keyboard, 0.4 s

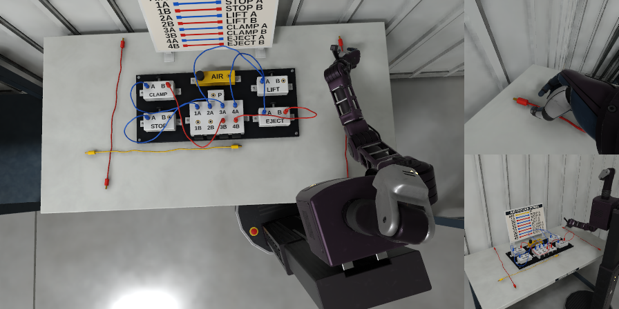R 417 1215 528, -11 76 64, 99 0 17, 14, tips 13 21 104, 13 58 105, 5 36 62, -8 34 55, -18 33 50. Base. Camera 2113, -1 99 11, 100 1 0

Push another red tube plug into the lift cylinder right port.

> d1 f11 w15 e1 x1
